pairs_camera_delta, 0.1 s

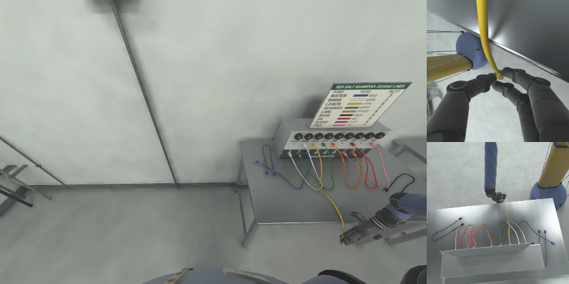R 743 552 802, -43 77 47, 83 14 54, 0, tips 0 -13 176, 15 18 179, -15 -1 174. Base. Camera 1746, -1 -73 -68

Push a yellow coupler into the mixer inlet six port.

position x=+3 y=-6 z=-8 rotation rx=-0.6 ry=-1.2 rz=-3.1 thumb thumb_x=+0 thumb_y=+18 thumb_z=-8 index index_x=+0 index_y=-24 index_z=-10 middle middle_x=+0 middle_y=-6 middle_z=-3 | base forward=+0 left=+0 turn_left=+0.0
